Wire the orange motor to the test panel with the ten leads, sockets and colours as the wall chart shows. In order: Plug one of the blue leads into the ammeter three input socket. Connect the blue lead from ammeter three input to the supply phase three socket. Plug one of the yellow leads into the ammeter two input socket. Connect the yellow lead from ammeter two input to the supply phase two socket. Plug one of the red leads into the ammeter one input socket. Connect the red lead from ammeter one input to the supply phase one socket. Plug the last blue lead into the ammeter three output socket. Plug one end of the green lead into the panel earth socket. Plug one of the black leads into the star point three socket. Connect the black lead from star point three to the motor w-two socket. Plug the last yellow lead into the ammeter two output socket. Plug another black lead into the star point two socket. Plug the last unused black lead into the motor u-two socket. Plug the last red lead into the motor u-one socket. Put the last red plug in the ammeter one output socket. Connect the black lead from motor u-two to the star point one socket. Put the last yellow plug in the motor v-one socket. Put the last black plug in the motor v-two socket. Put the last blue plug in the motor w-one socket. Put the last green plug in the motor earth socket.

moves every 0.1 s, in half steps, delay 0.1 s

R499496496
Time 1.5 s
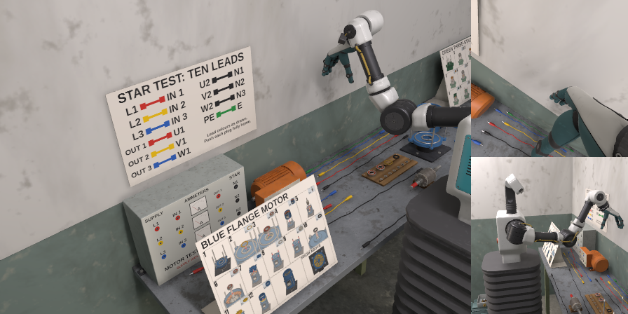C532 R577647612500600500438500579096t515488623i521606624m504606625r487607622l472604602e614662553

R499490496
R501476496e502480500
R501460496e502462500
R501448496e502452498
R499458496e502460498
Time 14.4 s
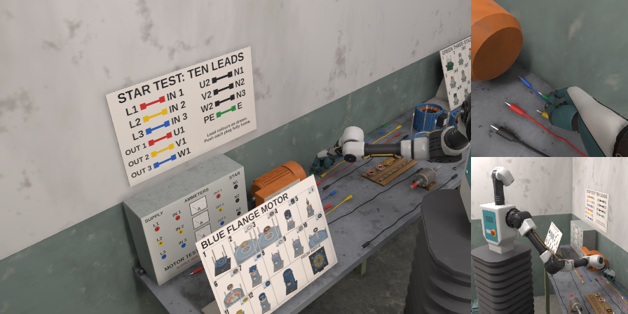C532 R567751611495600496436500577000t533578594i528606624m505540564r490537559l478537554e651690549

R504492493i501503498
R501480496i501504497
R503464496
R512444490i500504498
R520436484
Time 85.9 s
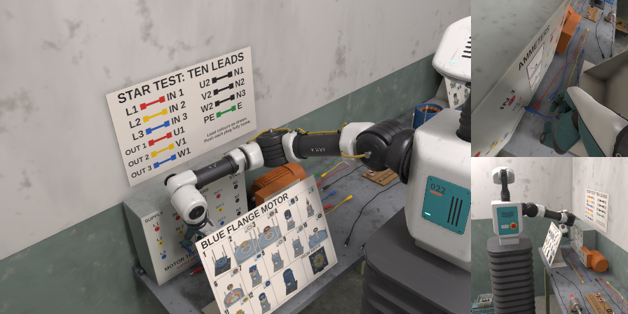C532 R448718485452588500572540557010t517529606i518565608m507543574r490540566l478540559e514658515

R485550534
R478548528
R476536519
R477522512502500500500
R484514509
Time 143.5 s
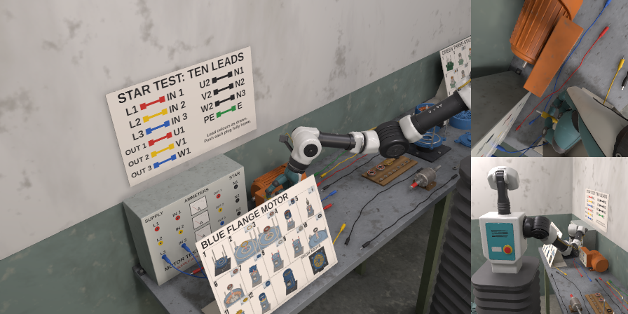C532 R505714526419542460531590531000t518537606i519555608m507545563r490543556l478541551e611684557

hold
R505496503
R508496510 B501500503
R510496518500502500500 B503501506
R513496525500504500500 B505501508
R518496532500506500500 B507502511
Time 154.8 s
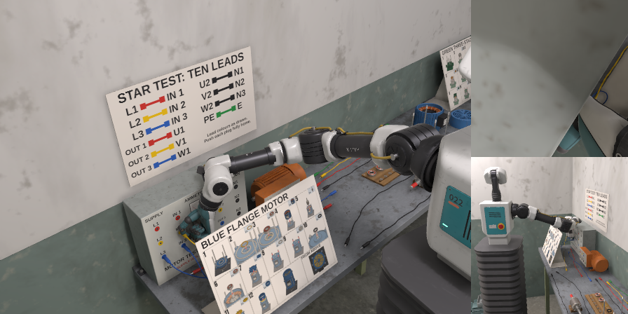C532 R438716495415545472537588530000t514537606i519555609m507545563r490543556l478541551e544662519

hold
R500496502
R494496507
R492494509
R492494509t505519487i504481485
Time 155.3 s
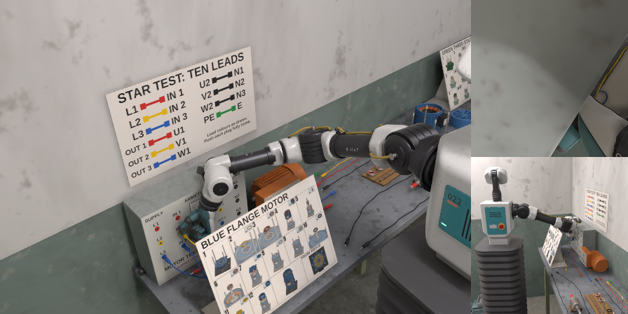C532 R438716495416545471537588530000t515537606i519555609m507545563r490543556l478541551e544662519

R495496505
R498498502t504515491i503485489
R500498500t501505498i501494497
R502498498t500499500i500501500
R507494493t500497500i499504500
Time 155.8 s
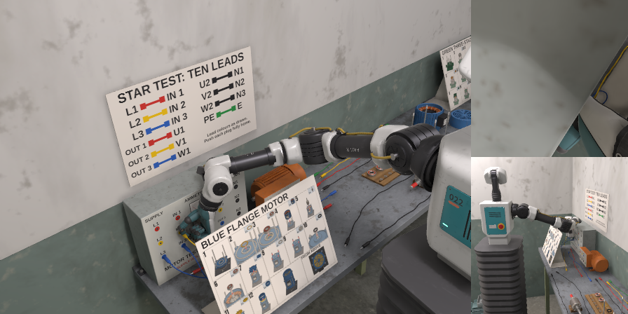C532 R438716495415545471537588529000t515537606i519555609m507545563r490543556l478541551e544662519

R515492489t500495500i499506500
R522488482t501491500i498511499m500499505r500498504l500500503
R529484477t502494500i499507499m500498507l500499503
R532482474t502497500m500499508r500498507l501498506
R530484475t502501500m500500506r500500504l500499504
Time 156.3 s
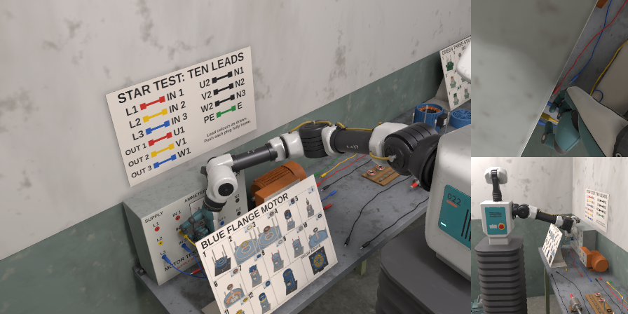C532 R442715492415545471537588530011t515528606i517565608m507544567r490542559l478541553e545657522

R525488479t501501500i500499500m500500505r500500504l500500503
R520490484l500500502
R513492488r500500502
R508494491
Rr500499501l500500501
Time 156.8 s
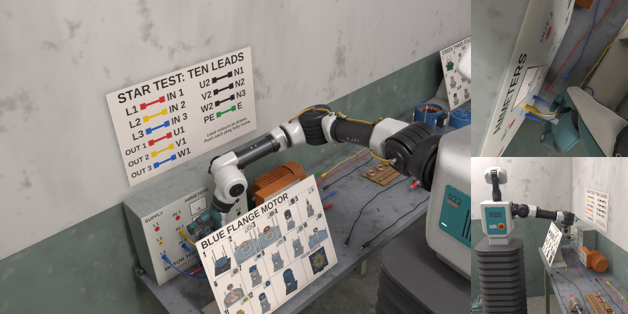C532 R448712487415545471536588530010t517529606i517565608m507543574r490541564l478540558e546648525

Rr500499501
hold
Rr500500501
Rl501499501
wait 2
R508498502504502493500t500499500i500501500
R515498507507504485500
R526498513511506476500
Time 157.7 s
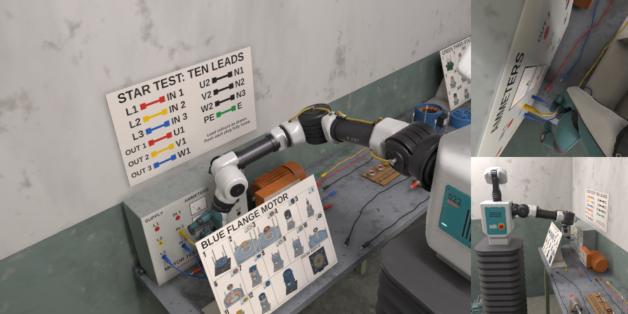C532 R448713487416547472538587530010t517529606i517565608m507543574r490540566l479539560e545648525

R535500519514506470500
R542502525515506466500
R547506530515506464500
R552510535514506464500
R556514538514506464500
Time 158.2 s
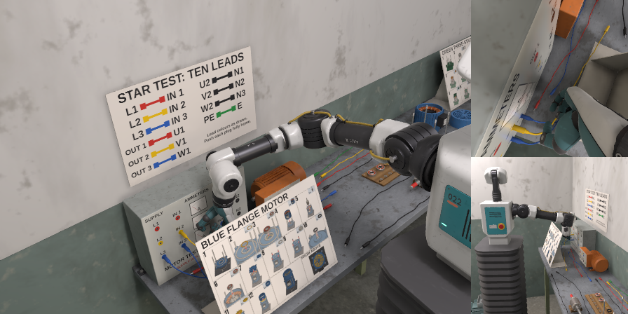C532 R458715494430570482561570537011t517528606i517566608m507543574r490540566l479539560e544651524

R559516541514506462500
R561518541512506462500
R564518544512506464500
R566520544512506464500
R566518546512504464500
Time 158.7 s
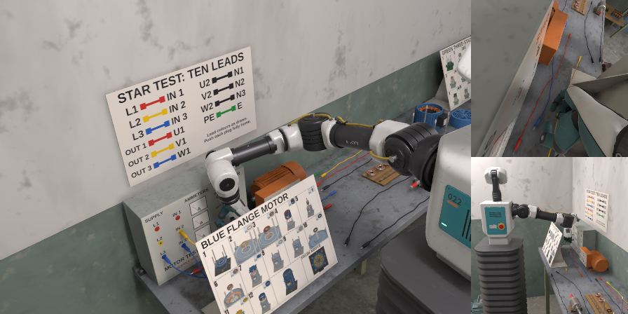C532 R474720505456590494582542539011t517528606i517566608m507543574r490540566l479539560e545652523

R561518543511504466500
R548514532510504473500
R533508519506502483500
R518502510
hold
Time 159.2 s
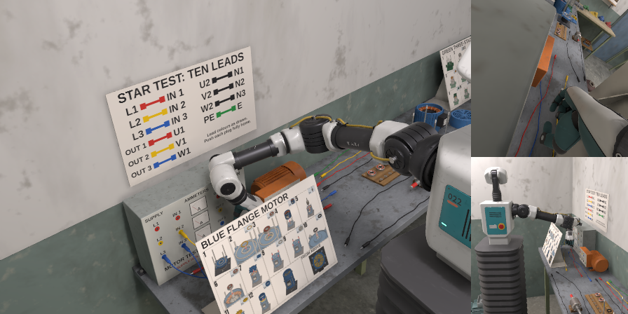C532 R488725515481598502591517539011t517528606i517566608m507543574r490540566l479539560e546654523

hold
hold
hold
R500496498 B500501499
B499508489
B497520472
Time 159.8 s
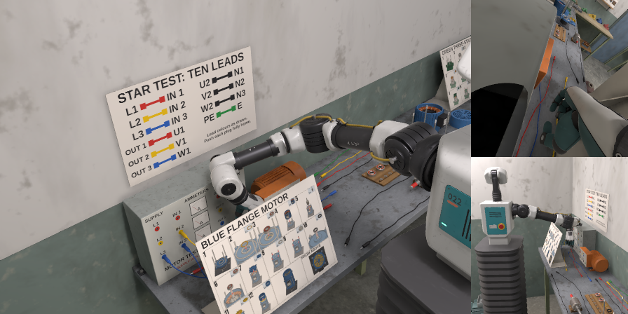C532 R489726515482598502591516539011t517528606i517566608m507543574r490540566l479539560e546654523

B496531456
R512488490502500500500 B496537449
B496534453
R500498500 B497525465
B498512483
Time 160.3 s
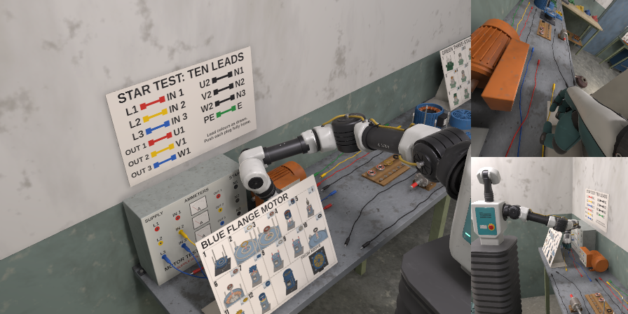C532 R514724518482598506595516525011t517528606i517566608m507543574r490540566l479539560e571654519

hold
hold
hold
hold
hold
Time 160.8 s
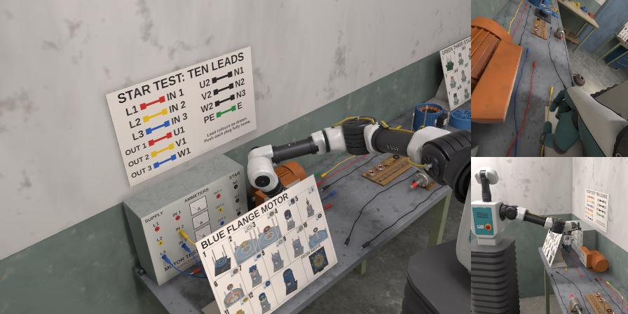C532 R517726521483598505596515522011t517528606i517566608m507543574r490540566l479539560e576655517

hold
hold
hold
hold
hold
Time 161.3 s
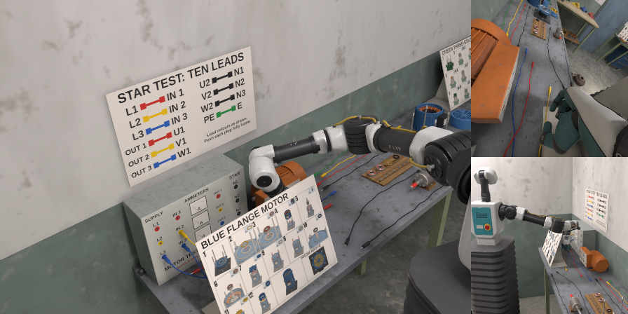C532 R518725519483598506596515522011t517528606i517566608m507543574r490540566l479539560e576655517

R510500502500506498500
R519506506501514496500
R530514514503524495500
R539520518504534491500
R545524519504538491500
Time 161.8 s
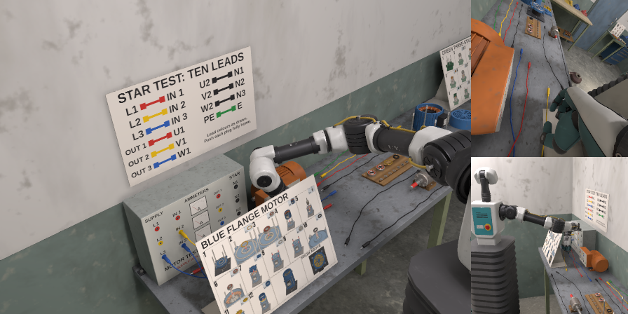C532 R521727521486599508598513513011t517528606i517566608m507543574r490540566l479539560e576655517

R548524516506538491500
R548524514508538491500
R547524510508538491500
R548524506508538491500
R548522504508536489500
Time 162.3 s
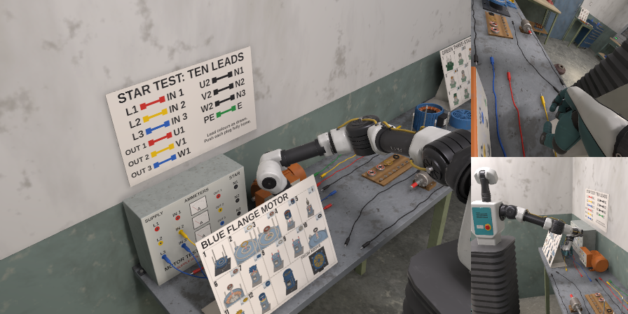C532 R534735526498599516598505479011t517528606i517566608m507543574r490540566l479539560e579656518

R551522500510536490500
R550522494510536492500
R547528491510532492500
R538532492507526493500
R524530493505516495500
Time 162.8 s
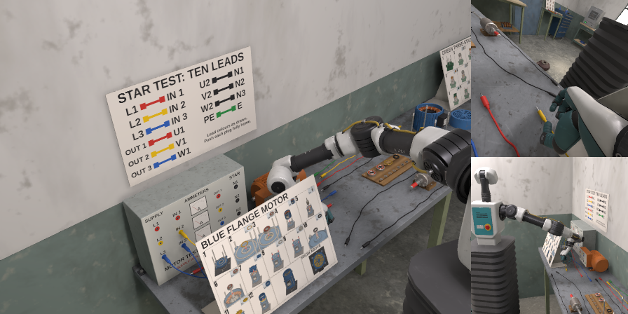C532 R547742527513596523586501450011t517528606i517566608m507543574r490540566l479539560e583659518

R509522494
R501510494
R501500496500500500500
R500496498
hold
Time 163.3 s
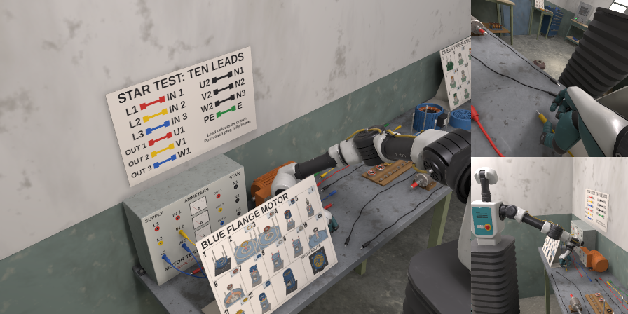C532 R550747526517596524582500443011t517528606i517566608m507543574r490540566l479539560e585664516

hold
hold
R506512501
R509528504502502500500
R507532504
R502524500
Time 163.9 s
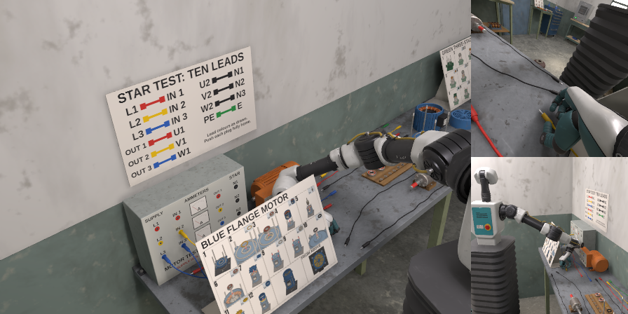C532 R551752527517596524582500443011t517528606i517566608m507543574r490540566l479539560e585667515

R500516498
R501508496
R501502496
hold
R500500498
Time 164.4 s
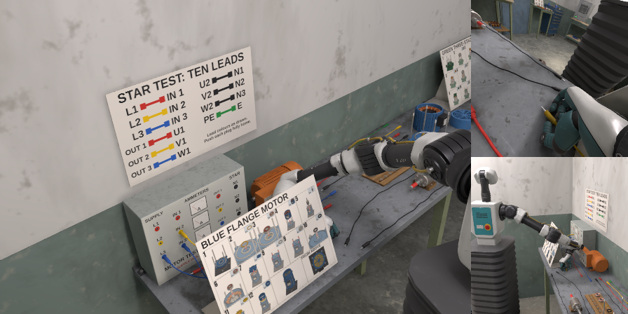C532 R551755527517595524582500443011t518528606i518566607m507543574r490540566l479539560e585671513

Rt500505500i500495500
hold
hold
hold
Rt500501499i501497499l500500499
Rt501509496i502490495m500500497r500500497l500500498
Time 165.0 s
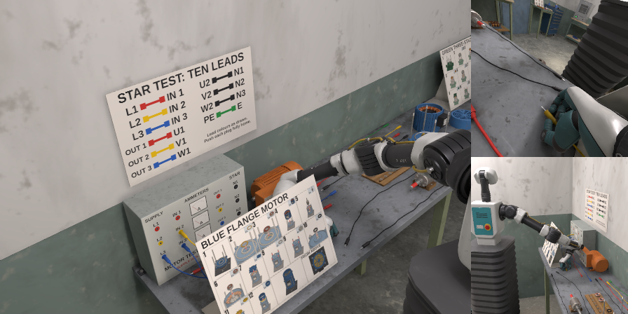C532 R551755527517596524582500443004t518533606i518561607m507543574r490540566l479539560e585671513

Rt502516492i504483491l501500497
Rt502517491i503484490m500500497r500500497
Rt501513494i502488494m500500497r500500497l501501497
Rt501510496i502490496m500500497r500500497
Rt501506498i501493497m500500497r500500497l500500498
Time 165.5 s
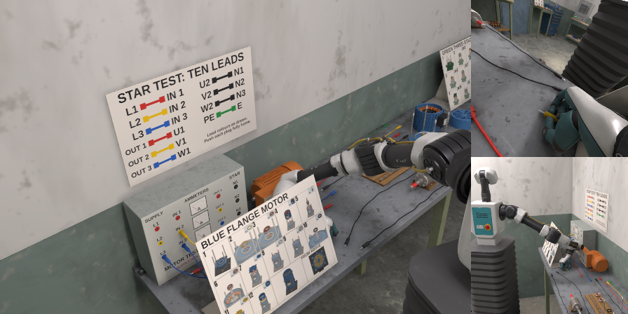C532 R551755527517596524582500443000t518537604i521557606m507543570r490540562l480539556e585671513

Rt501508496i500490495m500500497r500500497l500500498
Rt502510494i501488493m500500497l500500498
Rt502512493i501487492m500500497r500501497l500501498
Rt503514492i502485491m500500497l500501498
Rt503516490i504484489m500501498
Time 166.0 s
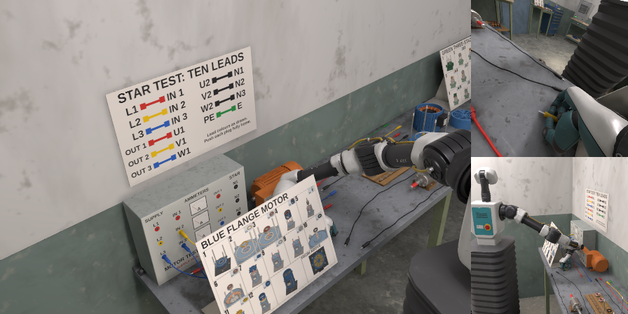C532 R551755527517596524582500443000t518537605i519556607m507543565r491541558l479540553e585671513

Rr499501499l500501499
R500494498t503518490i504482489m500501499r499501499
R500488498m500501499l500501499
R500476500t503517491i504484490r500501499
R498464500t502513493i503488492m500501499r500501499l500501499
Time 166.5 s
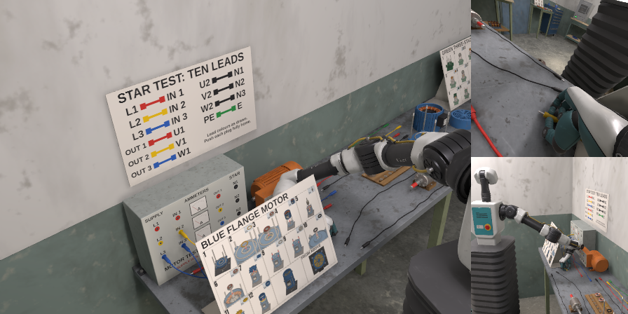C532 R551754527517596524582500443000t518537605i519555608m507545563r490542556l478541551e585670513

R488456498500496502500t502508496i502492495r500501499
R474452499499490504500r500501499
R457448499501484506500
R443444499500478508500t501508496
R430440494500472512500
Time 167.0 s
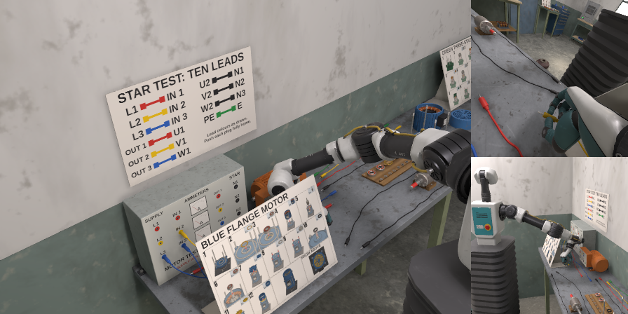C532 R544743527511596526586503450000t518536606i520556608m507546562r490543555l478542550e583662517

R422436492501468515500
R420432490503466517500
R420430490504468519500
R421432488504468521500
R423434486504468521500
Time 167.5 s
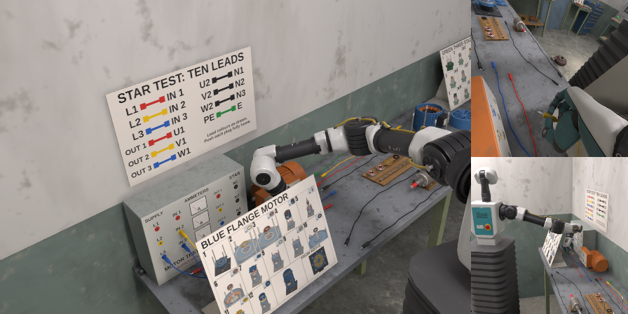C532 R523727526489596527596517476000t518536606i520556608m507546562r490543555l478542550e577656517

R425434487505468524500
R431438488505472524500
R443448490504476519500
R461464492501484515500
R479478494500490508500
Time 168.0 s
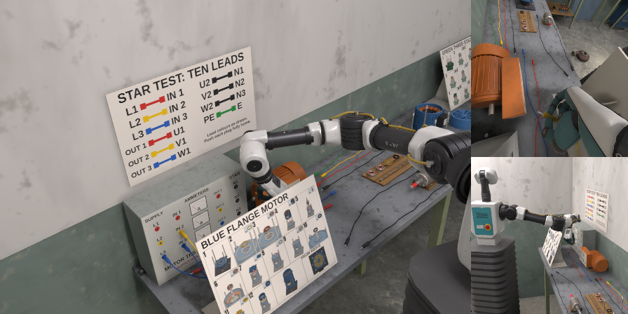C532 R505712523466591525594535501000t518536606i520556608m507546562r490543555l478542550e572651517

hold
R498496498
hold
hold
hold
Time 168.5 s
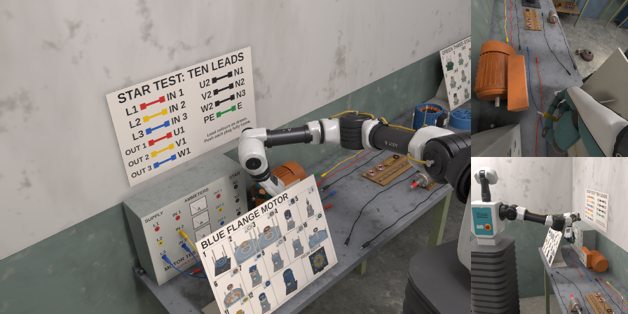C532 R502711523463590524593537504000t518536606i520556608m507546562r490543555l478542550e572651517

hold
hold
hold
B500500501
B500497508
